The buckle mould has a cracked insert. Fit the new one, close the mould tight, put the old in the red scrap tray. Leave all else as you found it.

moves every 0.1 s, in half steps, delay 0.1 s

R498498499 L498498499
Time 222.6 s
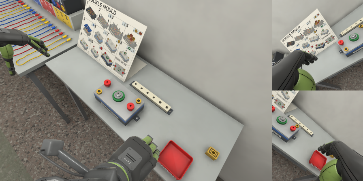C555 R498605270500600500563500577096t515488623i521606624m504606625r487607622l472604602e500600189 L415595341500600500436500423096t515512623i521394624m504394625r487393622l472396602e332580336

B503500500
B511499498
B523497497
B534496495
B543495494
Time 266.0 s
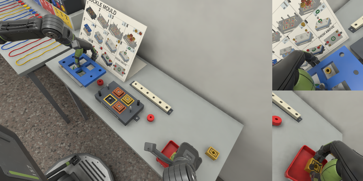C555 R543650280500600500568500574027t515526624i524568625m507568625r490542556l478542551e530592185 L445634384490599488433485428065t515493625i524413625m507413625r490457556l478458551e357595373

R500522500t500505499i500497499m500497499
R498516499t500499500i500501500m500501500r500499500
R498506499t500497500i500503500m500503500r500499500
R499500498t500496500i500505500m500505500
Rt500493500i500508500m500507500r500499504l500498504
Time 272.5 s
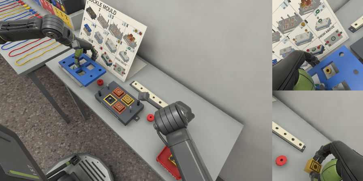C555 R533633314501600500568499574027t515525624i524567625m506567625r490542556l478542551e540591221 L445634384490599488433484428064t515493624i524413625m507413626r490457556l478458551e357595373

R407496548
R407496548
R409496549
R409498549
R407498548
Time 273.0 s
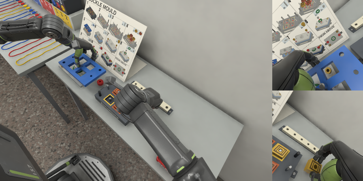C555 R508633327501600500568499574027t515525624i524567625m506567625r490542556l478542551e537591246 L444634384490599488433484428064t515493624i524413625m507413626r490457556l478458551e357595373

R409496547
R409494547
R409496547
R412498545
R424508538
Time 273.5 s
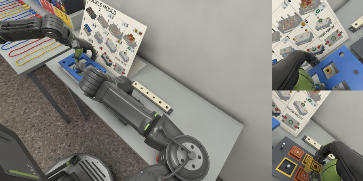C555 R483634340501600500568499573027t515525624i524567625m506567625r490542556l478542551e525591271 L444634384490599488433485428064t515493624i524413625m507413626r490457556l478458551e357595373

R441518530
R467528514500500500500
R489532501
R501520496
hold
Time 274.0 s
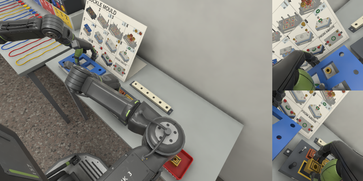C555 R475641345501600500568499573027t515525624i524567625m506567625r490542556l478542551e519594278 L445634384490599488433485428064t515493624i524413625m507413626r490457556l478458551e357595373

hold
hold
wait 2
R501496496
R502496494
hold
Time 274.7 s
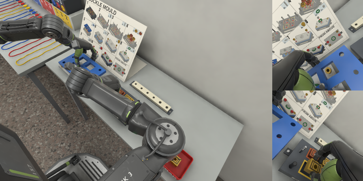C555 R475641345501600500568499574027t515525624i524567625m506567625r490542556l478542551e519594278 L444634384490599488433485428064t515493624i524413625m507413626r490457556l478458551e357595373

R501496496
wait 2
R501502498501500498500
R498508499
R499514498
R499518496
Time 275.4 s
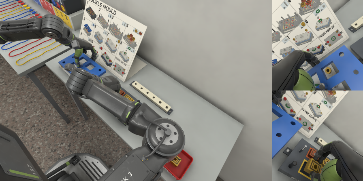C555 R475642345502600500568498574027t515525624i524567625m506567625r490542556l478542551e518595278 L444634384490599488433485428064t515493624i524413625m507413626r490457556l478458551e357595373

R501522496
R501522498
R501520498
R499514496
R499506496
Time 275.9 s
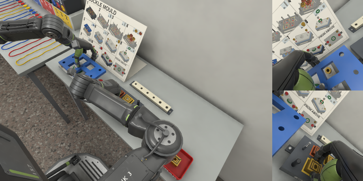C555 R475648345502600500568499573027t515525624i524567625m506567625r490542556l478542551e518598278 L444634384490599488433485428064t515493624i524413625m507413626r490457556l478458551e357595373

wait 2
Rt501511498i499495499m500494498r500501500
Rt500499500i500499500m500499500r500500499
Rt500498500i500502500m500502500r500499500
Rt500496500i500504500m500504500r500499500
Rt500495500i500506500m500507500r500499502l500499501
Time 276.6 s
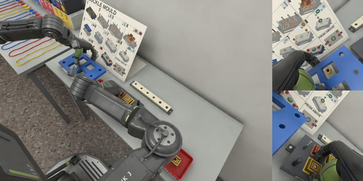C555 R475649345502600500568498573031t515523624i524569625m506569625r490541556l478542551e518598278 L444634384490599488433485428064t515493624i524413625m507413626r490457556l478458551e357595373

R501494498i500505500r500501504l501497503
R501480498t500498500r500499505l501498505
R501466498t500496500i500505500m500507500l500499503
R501450498m500504500r500499506l500500502
R503438495l500500502
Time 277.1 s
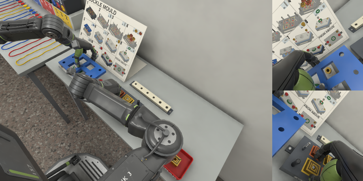C555 R475645345502600500568499573044t515517624i524576625m506577625r490540561l478539555e519595278 L444634384490599488432485428064t515493624i524413625m507413626r490457556l478458551e357595373

R522436487500492500500r500501503
R547446477500484500500r500500502l501500502 L503492495
R573468465502476501500r500500501 L514492487
R590488457501472502500l500500502e563504401 L527492476
R596498455499470502500e558512389 L542494463e543500511
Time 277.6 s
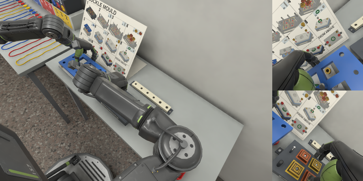C555 R487633340502600501557498582048t515515624i524578625m506578625r490540566l479539558e530589262 L446634383490599488433485428064t515493624i524413625m507413626r490457556l478458551e360596374

R594498454500468500500l500500501 L555494454e557498513
R594496456500468500500 L563492448
R592500456500470500500 L566494443
R588508457502470501500 L569492441
R578522462500472500500 L569492441
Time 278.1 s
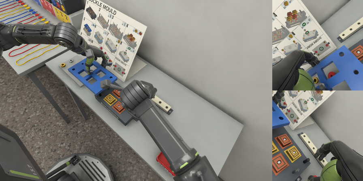C555 R510633330501600500534500594048t515515624i524578625m506578625r490540566l478539559e539591239 L460634372490599488433484428064t515493624i524413625m507413626r490457556l478458551e374596376

R552548474500482500500 L569492441
R522570487 L568494443
R505566495 L568494445e585496485
R499546498 L565494447e577492483
R496522499 L556492450e571494479
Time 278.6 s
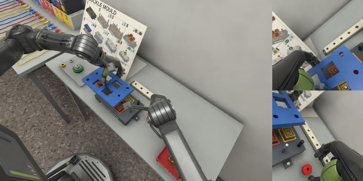C555 R522646325500600500521500598048t515515624i524578625m506578625r490540566l478539559e540597227 L479634357489599488433484428064t515493624i524413625m507413626r490457556l478458551e397597374

R496504499 L543494460e554500481
L527500476e532502488
L511506490e514506493
L501504498e502504499
Le500500500
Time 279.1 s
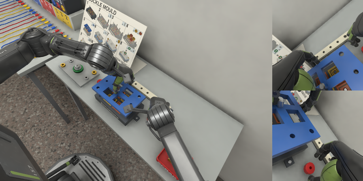C555 R522649324500600500521500598048t515515624i524578625m506578625r490540566l478539559e540598226 L490636348489599488433484428064t516493624i524413625m507413626r490457556l478458551e410597370

hold
hold
Lt500470496i499517499m499516497
hold
R496498501 L496492501
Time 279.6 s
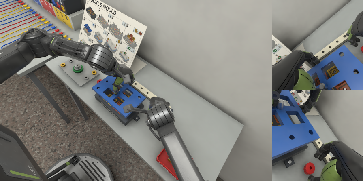C555 R522649324500600500521500598048t515515624i524578625m506578625r490540566l478539559e540598226 L490636348490599489433485428065t515493624i524413625m507413626r490457556l478458551e410597370

hold
R496498501
hold
hold
L498496499
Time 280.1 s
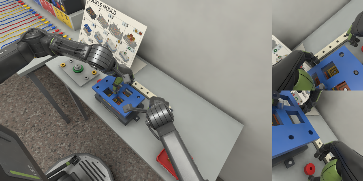C555 R522649325500600500521500598048t515515624i524578625m506578625r490540566l478539559e540598227 L490636349490599488433484428065t514493624i524413625m506413626r490457556l478458551e409597370

L498498499
L498502499
L498504499
L498506499
L498504499
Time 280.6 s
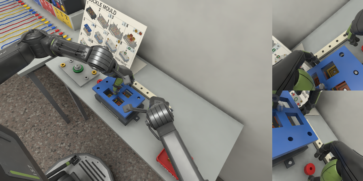C555 R522649325500600500521500598048t515515624i524578625m506578625r490540566l478539559e540598227 L490638349490599488433484428065t514493624i524413625m506413626r490457556l478458551e409598370

L498500499
hold
Lt502469496
hold
L498496499
L498506499
L496516499
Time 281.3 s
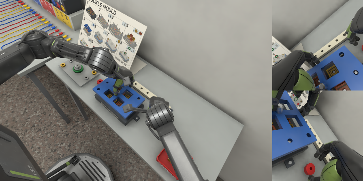C555 R522649325500600500521500598048t515515624i524578625m506578625r490540566l478539559e540598227 L490640349490599488433485428065t514493625i524413625m506413626r490457556l478458551e409599370

L496520499
L498518499
L498514499
L498508499
L498502499
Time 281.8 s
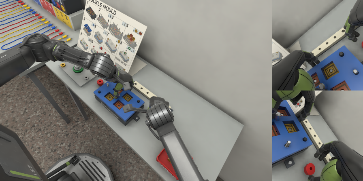C555 R522649325500600500521500598048t515515624i524578625m506578625r490540566l478539559e540598227 L490646349490599488433484428065t514493625i524413625m506413626r490457556l478458551e409603370

hold
hold
hold
L498498499
L496508499500500500500t502477498i499513499m499512498e500500500
L496512499t501492500i500504500m500504500
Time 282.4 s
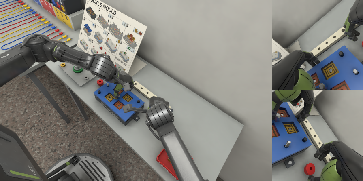C555 R522649325500600500521500598048t515515624i524578625m506578625r490540566l478539559e540598227 L490647349490599488433485428065t514493625i524413625m506413626r490457556l478458551e408603370

L498506499t500501500i500499500m500499500
L498502499t500503500i500497500m500497500
Lt500504500i500495500m500495500
Lt500507500i500492500m500492500r500500503l501502502
L498496499i500495500m500495500r500501504l500501503
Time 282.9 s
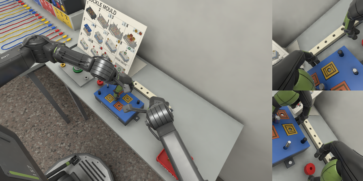C555 R522649325500600500521500598048t515515624i524578625m506578625r490540566l478539559e540598227 L490649349490599489433485428074t514497625i524409625m506409626r490457556l478458551e408604370

L496478499t500503500r500502507l501502506
L496458499t501506500i500494500m500494500l500501503
L493440502t501510499i499492500m500489500r500500503l501502503
L485430509501500498500i499493499r500500502l501501503
L460446527506500493500i500495499r500500502e456474520
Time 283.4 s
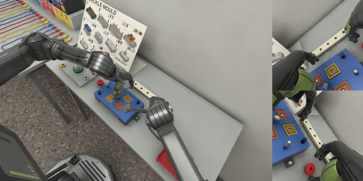C555 R522649325500600500521500598048t515515624i524578625m506578625r490540566l478539559e540598227 L490642349490599488433485428093t515507624i524399625m506399626r490459563l478461556e409600370

L432470547511500490500e421484527
L417488559514500487500r500501501l500500501e396496527
L411496564514500487500r500501501e381504521
L412500562514500487500e382504509
L412500562516500488500
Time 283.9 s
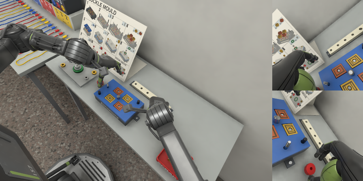C555 R522649325500600500521500598048t515515624i524578625m506578625r490540566l478539559e540598227 L471634363500600499432500427096t515512623i524395624m506394626r490460566l479461559e380597376

L412502560516500488500
L410506559513500489500
L411512556508500494500
L410518551
L409524549
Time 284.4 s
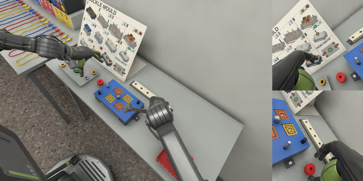C555 R522649325500600500521500598048t515515624i524578625m506578625r490540566l478539559e540598227 L447637379509599510432514428096t515512623i524395624m506394626r490460566l479461559e347596369

L407526546
L412526543
L422526538
L453530523
L482532508
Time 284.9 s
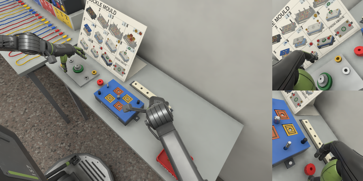C555 R521649325500600500521500598048t515515624i524578625m506578625r490540566l478539559e540598227 L426643390509599510432513428096t515512623i524395624m506394626r490460566l479461559e329592358

L496522499
hold
hold
L501496498
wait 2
L502496499
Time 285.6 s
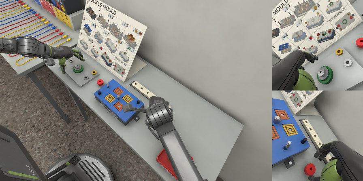C555 R522649325500600500521500598048t515515624i524578625m506578625r490540566l478539559e540598227 L424648391509599510433513427096t515512623i524395624m506394626r490460566l479461559e327591357

L503496497
hold
L501498498
hold
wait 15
L499510498500502500500
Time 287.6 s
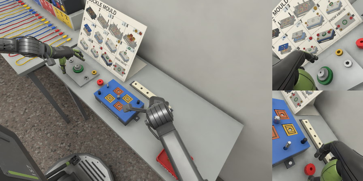C555 R522649325500600500521500598048t515515624i524578625m506578625r490540566l478539559e540598227 L424648391509599510433513427096t515512623i524395624m506394626r490460566l479461559e328592357

L499524498
L501532498
L501532498500502500500
L499530498
L499526498t500490502i500506501m500505500
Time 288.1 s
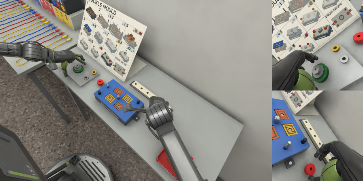C555 R522649325500600500521500598048t515515624i524578625m506578625r490540566l478539559e540598227 L424656391509599509431513429096t515512623i524395624m506394626r490460566l479461559e329593358

L501514498t500483502i500512501m500512500
L501504498i500511500
Lt500491501i500507499m500511500
Lt500491502i499500501m500504500
Lt501468500i499511502m500514499r500499498l500499498
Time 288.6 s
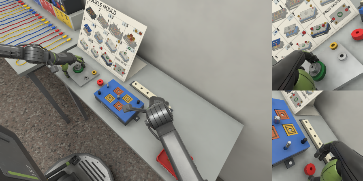C555 R522649325500600500521500598048t515515624i524578625m506578625r490540566l478539559e540598227 L424658391509599509431513429085t515504624i524405625m506404626r490460566l479461559e329594358

Lt503446493i498523502m500524497r500500497l501500497
Lt504440488i498527500m500528495l501500497
L500500500502500499500i498527500r500500497l501500497
Lm500529496r500500497
Lr500500497l500500498
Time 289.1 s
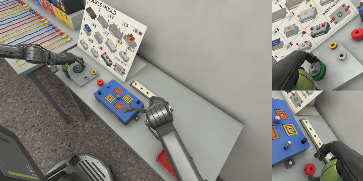C555 R521649325500600500521500598048t515515624i524578625m506578625r490540566l478539559e540598227 L424658391509599509431513429081t515501625i524405626m506404625r490460561l479461555e329594358

Lr500500497l500500498
hold
Lr500499497l500499498
L500494500
L500488500
L500478500i497528500r499499499l500499499
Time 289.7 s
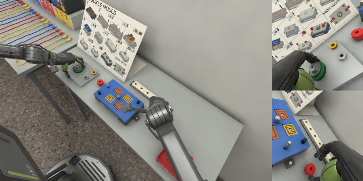C555 R522649325500600500521500598048t515515624i524578625m506578625r490540566l478539559e540598227 L424658391509599509431512429081t515501625i524405626m506404625r491459557l479460552e329594358

L500466500
L502454499t504442488r499499499l500499499
L503446497r500499499
L501432496r500498499l500499500
L499428496
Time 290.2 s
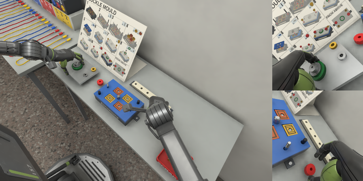C555 R522649325501600500521500598048t515515624i524578625m506578625r490540566l478539559e540598227 L424650391509599509431513429081t515501625i524405626m506404626r490458556l478459551e327592357

L501436498
L501438498
L501444498
L501462496
L499476496
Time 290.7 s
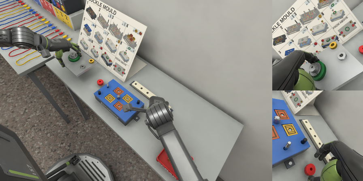C555 R522649325500600500521500598048t515515624i524578625m506578625r490540566l478539559e540598227 L424636391509599509431513429081t516501625i524405626m506404626r490457556l478458551e327590356

hold
L501492498
L501490496
hold
L501494496
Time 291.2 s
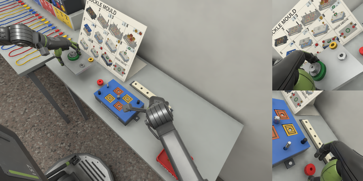C555 R521649325500600500521500598048t515515624i524578625m506578625r490540566l478539559e540598227 L424635391509599509431513429081t516501625i524405626m506404626r490457556l478458551e327590356

L499492496
L501488496
L511492488
L522490477
L537486462
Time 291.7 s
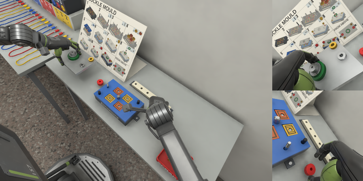C555 R521649325501600500521500598048t515515624i524578625m506578625r490540566l478539559e540598227 L425636390509599509431513429081t515501625i524405626m506404626r490457556l478458551e328591358

L551492453e545512534
L561492441502500501500e559512542
L566486436
L571494434t503442488
L571492432502500501500
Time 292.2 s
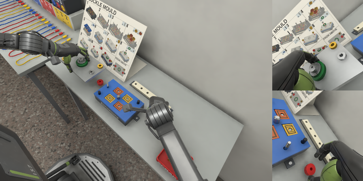C555 R522649325500600500521500598048t515515624i524578625m506578625r490540566l478539559e540599227 L439635379509599510431513429081t516501625i524405626m506404626r490457556l478458551e341594366

L569488433
L571492434
L569492433502500499500
L569494433e617508510
L568494435502498501500
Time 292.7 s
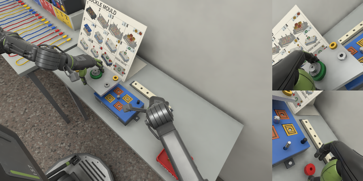C555 R522649325500600500521500598048t515515624i524578625m506578625r490540566l478539559e540599227 L460635360508599511431513429081t515501625i524405626m506404626r490457556l478458551e376600376

L566488435502500501500
L566492436
L563494440502500499500
L551488447502500501500
L540490459e563492481
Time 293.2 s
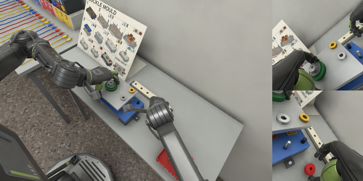C555 R522649325500600500521500598048t515515624i524578625m506578625r490540566l478539559e540599227 L478636343507599511432513428081t515501625i524405626m506404626r490457556l478458551e404602372

L522500477
L509502490
L501502498
L496492499
L496488499
